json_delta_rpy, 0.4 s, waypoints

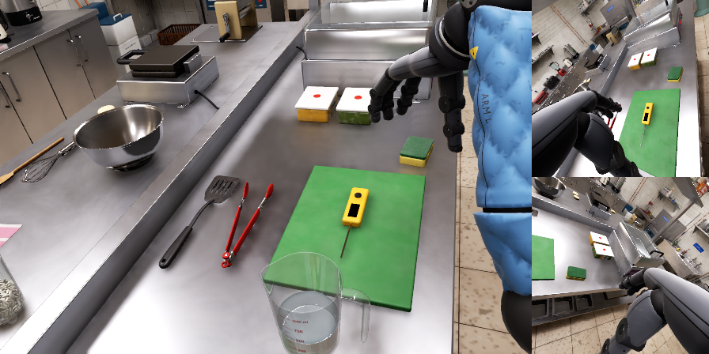R 433 29 354, 0 0 -100, 100 0 0, 96, tips 17 -13 122, 29 106 123, 6 107 125, -18 107 121. L 359 492 347, 0 0 -100, -100 0 0, 96, tips 17 13 122, 29 -106 123, 6 -107 125, -18 -107 121. Camera -42 875 660, 77 -27 -58, -42 -90 -13

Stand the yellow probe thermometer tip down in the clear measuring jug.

{"right": {"position": {"x": 0.1, "y": -0.1, "z": -39.7}}, "left": {"position": {"x": -0.3, "y": -0.1, "z": -39.3}}}
